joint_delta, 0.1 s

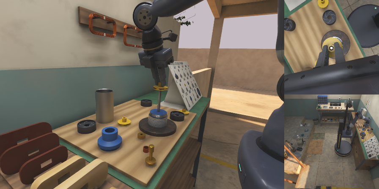R joints -13 26 89 -22 77 -57, 454 6 195, -9 -40 -91, -98 22 0, 17. Torso joints 492. Base. Camera 237 497 281, 50 -83 -25, -85 -52 4

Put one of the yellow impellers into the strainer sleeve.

R501518515497470512494 B500500500
